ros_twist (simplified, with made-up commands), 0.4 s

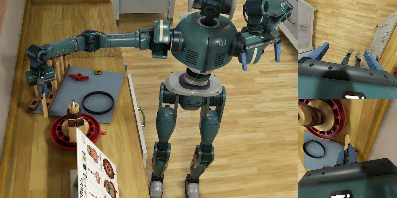R 342 -708 1154, 0 -1 -100, 49 -87 1, 9. L 459 126 1473, 18 30 -94, 20 -94 -26, 110. Base. Camera 1539 -312 2239, -74 4 -67, -1 100 7

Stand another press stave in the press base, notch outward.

right_twist: {linear: {x: 0.202, y: 0.147, z: 0.018}, angular: {x: 0.01, y: 0.00, z: 0.89}}
right_gripper: {position: 0.000}
left_twist: {linear: {x: 0.000, y: 0.000, z: 0.000}, angular: {x: 0.00, y: 0.00, z: 0.00}}
left_gripper: {position: 0.110}
cmd_vel: {linear: {x: 0.000, y: 0.000}, angular: {z: 0.000}}
